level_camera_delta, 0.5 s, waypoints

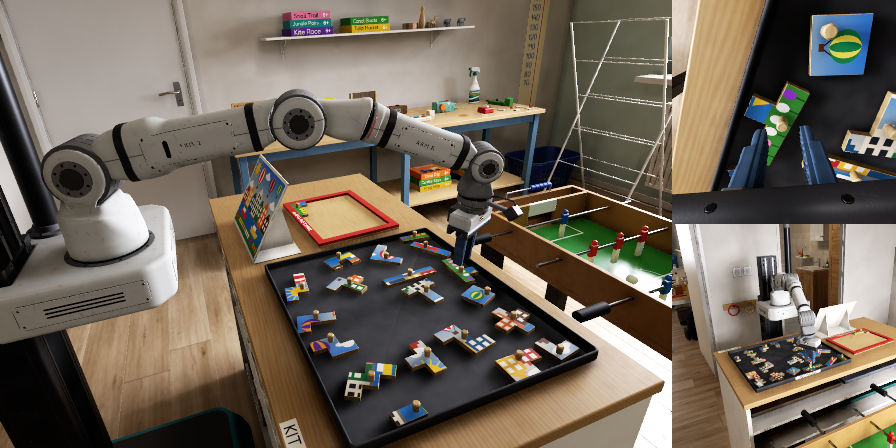R 261 479 820, -8 99 6, -67 -1 -74, 28. Base. Camera 536, -2 42 91, 100 5 0

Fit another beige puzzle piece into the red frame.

R500526501501500500500 B500500500
